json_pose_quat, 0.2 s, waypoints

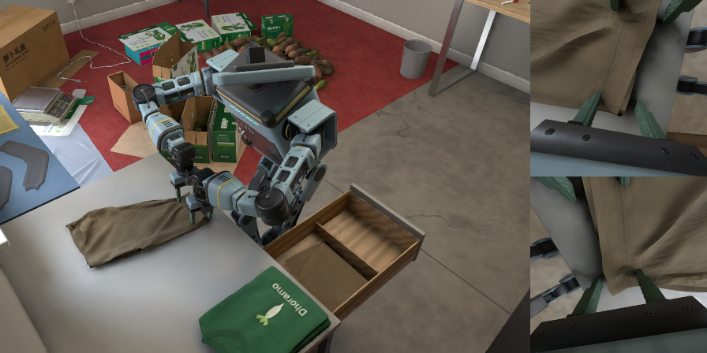R 411 -63 194, 9 9 -99, 98 -19 7, 60. L 437 71 196, 7 -9 -99, -98 19 -9, 60. Base. Camera 1087 1151 1558, -49 -55 -68, -75 66 2
{"right": {"position": [0.411, -0.063, 0.194], "rotation": [0.007, -0.768, -0.638, -0.061], "gripper": 0.060}, "left": {"position": [0.437, 0.071, 0.196], "rotation": [0.000, 0.632, -0.773, 0.056], "gripper": 0.060}, "base": [0.000, 0.000, 0.000]}

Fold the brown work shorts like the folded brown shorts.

{"right": {"position": [0.411, -0.063, 0.191]}, "left": {"position": [0.437, 0.071, 0.193]}}
